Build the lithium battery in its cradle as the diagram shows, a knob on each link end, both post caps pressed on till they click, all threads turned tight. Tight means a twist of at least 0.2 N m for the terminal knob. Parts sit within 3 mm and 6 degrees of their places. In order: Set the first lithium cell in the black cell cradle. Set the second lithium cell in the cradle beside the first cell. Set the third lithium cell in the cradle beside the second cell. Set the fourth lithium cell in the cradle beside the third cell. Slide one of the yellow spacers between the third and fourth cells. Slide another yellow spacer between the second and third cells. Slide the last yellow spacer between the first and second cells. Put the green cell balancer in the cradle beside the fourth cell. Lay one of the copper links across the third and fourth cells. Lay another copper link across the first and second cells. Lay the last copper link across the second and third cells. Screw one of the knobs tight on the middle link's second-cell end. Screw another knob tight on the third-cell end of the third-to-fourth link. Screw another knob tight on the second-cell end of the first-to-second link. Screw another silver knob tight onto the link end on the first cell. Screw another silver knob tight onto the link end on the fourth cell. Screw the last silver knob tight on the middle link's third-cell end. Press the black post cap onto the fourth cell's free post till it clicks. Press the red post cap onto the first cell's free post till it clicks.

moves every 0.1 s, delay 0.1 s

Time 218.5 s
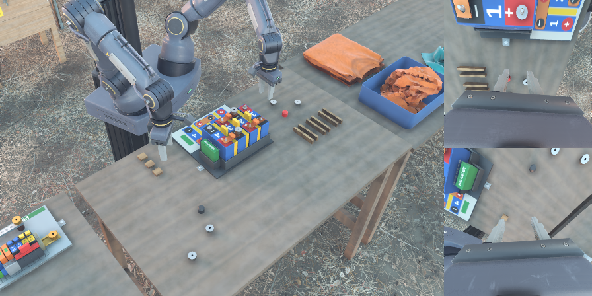C546 R456751492501600500483500401057e402653534 L545771590500600500430500571038e521675654

L520513540500463500500
L519517537500465500500
L516529532501471500500
L512539525500477500500
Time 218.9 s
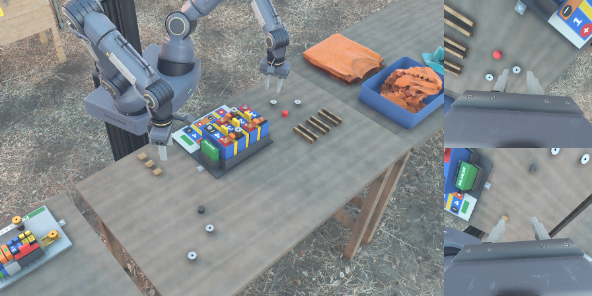C546 R456751492501600500483500401057e402653534 L552777603500600500406500533042e520674659

L507537515500486500500
L503527506
L500516501
L499508500
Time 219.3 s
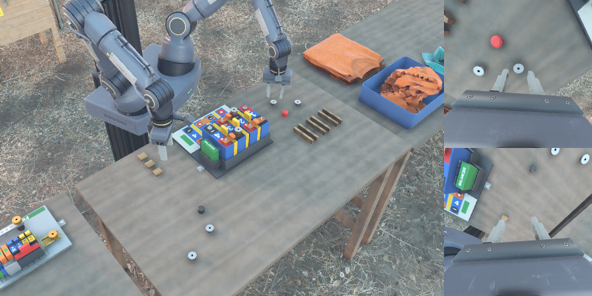C546 R456751492501600500483500401057e402653534 L555792609500600500401500516041e525680658

L499503500
hold
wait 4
L498499500
hold
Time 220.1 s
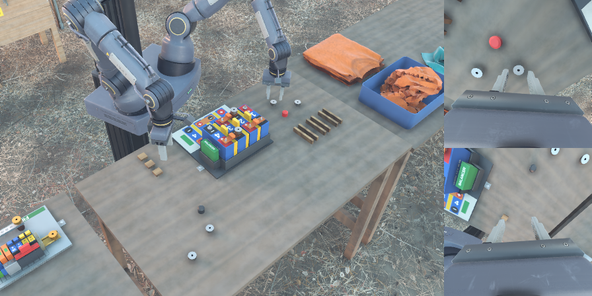C546 R456751492501600500483500401057e402653534 L555793608500600500401500517041e526681657

L499499500
hold
hold
L499506500500496500500
L499512500500493500500
